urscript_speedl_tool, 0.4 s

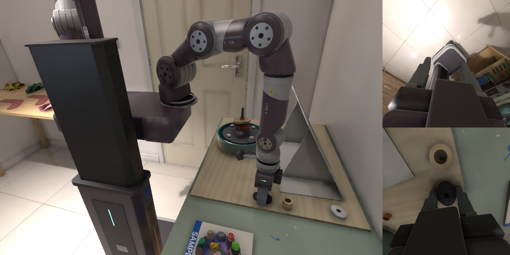R 202 544 516, 0 100 0, -44 0 -90, 43. L -519 361 1082, 0 100 0, 94 0 33, 66. Base. Camera 1367, -3 47 88, 100 6 0

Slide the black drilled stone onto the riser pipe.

speedl(in_tool([-0.013, -0.036, -0.096, 0.00, -0.01, -0.20]), a=5) # right
rq_move(166) # right
speedl(in_tool([-0.001, 0.001, 0.000, 0.00, 0.00, 0.00]), a=5) # left
rq_move(77) # left
set_base([0.000, 0.000, 0.000])
